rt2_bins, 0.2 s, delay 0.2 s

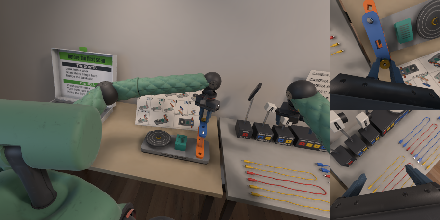R 653 -711 255, 32 -35 -88, -53 -84 14, 110. L 702 -328 185, 0 0 -100, 51 86 0, 27. Base. Camera -105 -267 679, 85 16 -50, 21 -98 6

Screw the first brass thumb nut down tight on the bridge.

0 128 128 128 128 128 128 0 128 127 128 128 128 115 212 128 128 128
